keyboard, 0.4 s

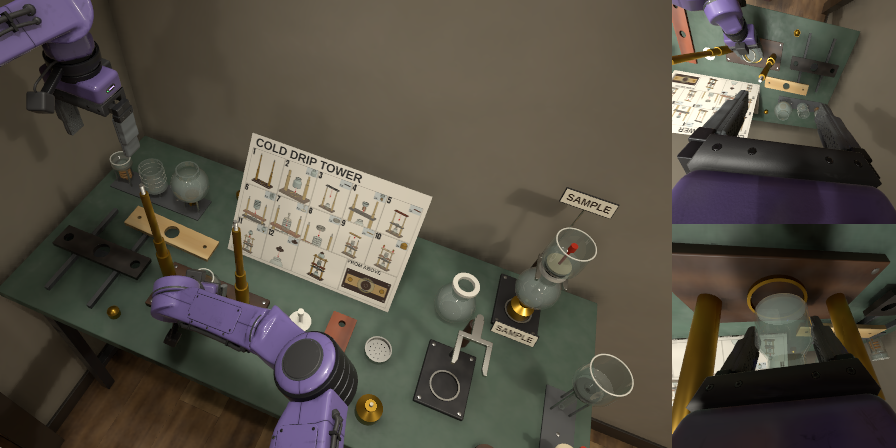R -183 958 528, 6 82 57, -99 0 11, 71. L -310 566 575, 0 100 0, -93 0 37, 94. Base. Camera 1729, 8 79 60, 99 -11 0

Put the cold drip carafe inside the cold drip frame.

R> d1 f9 s1 x11
